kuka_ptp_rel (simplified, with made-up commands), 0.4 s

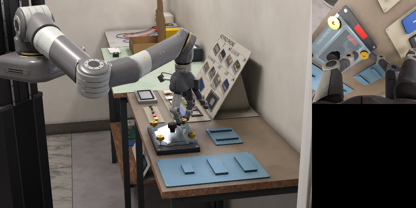R joints 27 109 93 107 115 -123 -146, 518 243 863, 0 0 -100, 5 100 0, 31, tips 0 -28 176, 30 123 159, 0 26 178, -30 123 159. Torso joints 831. Camera 1349 -1352 1523, -48 81 -32, 86 50 -2

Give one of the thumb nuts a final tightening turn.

PTP_REL {A1 -0.04, A2 0.80, A3 0.49, A4 -0.10, A5 -0.09, A6 -0.98, A7 0.26}
GRIP(25.1)
SET_thumb({thumb_x 0.0, thumb_y 4.9, thumb_z -0.1})
SET_middle({middle_x 0.0, middle_y -5.4, middle_z -0.1})
